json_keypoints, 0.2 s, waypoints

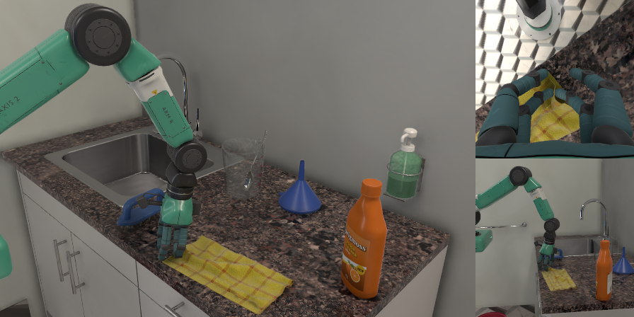R 489 -91 21, -18 10 -98, 50 87 0, 33, tips 18 -17 147, 18 31 147, -18 7 144, -18 -9 145. Camera 8 -855 636, 62 68 -39, 74 -67 1
{"arm": {"points": [510.1, -102.6, 138.2, 475.8, -113.4, 20.7, 502.1, -67.8, 20.6], "thumb": [18.2, -17.4, 147.0], "index": [18.4, 31.2, 146.5], "middle": [-18.4, 7.0, 143.9], "ring": [-18.4, -8.6, 144.8]}}

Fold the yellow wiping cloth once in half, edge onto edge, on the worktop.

{"arm": {"points": [506.6, -103.5, 138.2, 472.4, -114.2, 20.7, 498.6, -68.7, 20.7], "index": [18.4, 31.2, 147.1], "middle": [-18.4, -2.7, 138.9], "ring": [-18.4, -2.8, 142.7]}}
